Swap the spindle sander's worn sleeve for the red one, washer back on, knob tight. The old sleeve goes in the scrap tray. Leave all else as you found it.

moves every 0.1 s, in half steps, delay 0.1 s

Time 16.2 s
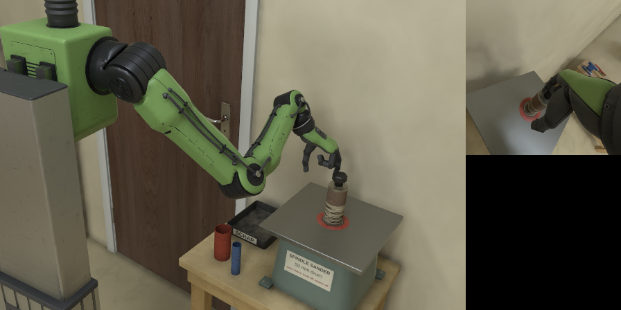C528 R568664551501600500598499479040t515507625i518580626m506544574r490540566e511639492

R514500457500528500500i497497500
R533504473500522502500i498501500
R541502492498514502500i498505500
R539500509500502500500i499509500
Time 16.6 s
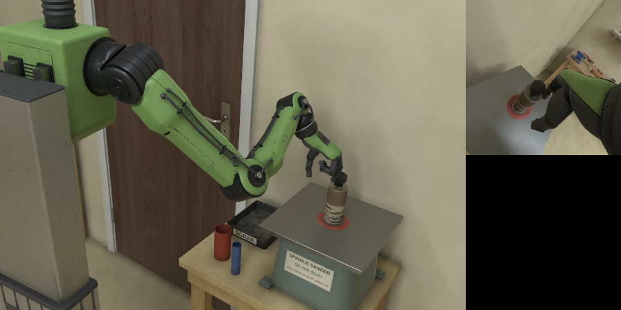C528 R573664543500600499593500463037t515507625i514574625m506543574r490540566e514637491

R534498523502490500500i500512500
R525498534502482500500i501509500
R508500543502476500500
R484500541500476498500i504498501
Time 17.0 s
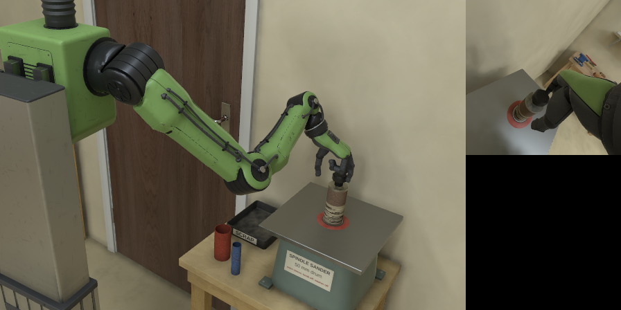C528 R578664548500600500596500472046t515507625i512593624m506543574r490540566e515636495

R465498531500480498500i504494501
R457498514500488500500i503489502
R454498496i500485502
R462500479500508500500i498483501
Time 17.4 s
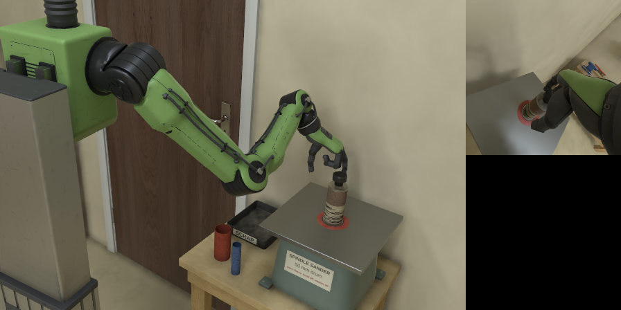C528 R572664553501600500598500482047t515507625i521594625m506543574r490540566e512638494

R473500464500518502500i496485500
R494504453498524502500i494491499
R516502459500526502500i496500500
R532502477500520502500i497504500
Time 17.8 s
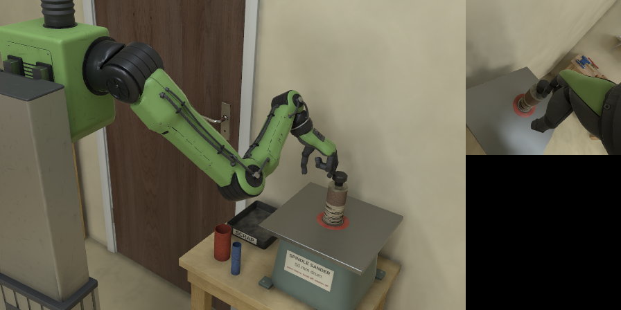C528 R569664545501600500595499468038t515507625i516575625m506543574r490540566e512638490

R541502496500512502500i498508501
R539500511500500500500i499511500
R534500523500490500500i500512500
R523500534502480500500i501508500
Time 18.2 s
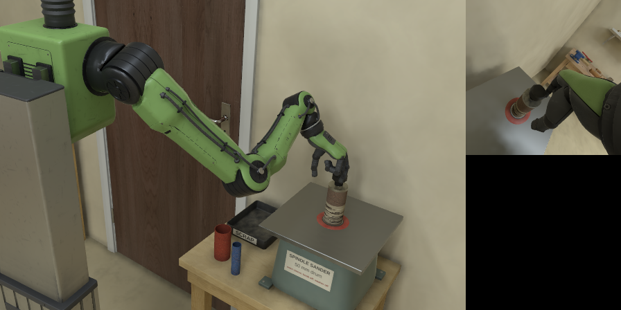C528 R577664544500600500594500465043t515507625i512587625m506543574r490540566e515636493

R504500541502476500500i502503500
R481498538500476498500i503498501
R465496529500480500500i504494501
R457498510i503489502
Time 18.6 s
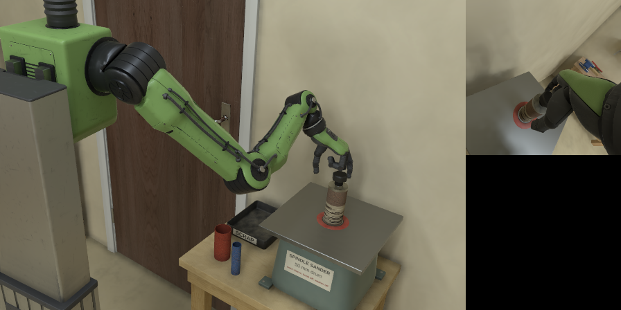C528 R576664551500600500598500479050t515507625i516599624m506543574r490540566e513637495

R454498494500498500500i501484502
R462498477500508500500i498482501
R473500464500518500500i494482500
R494502453498526502500i493489499
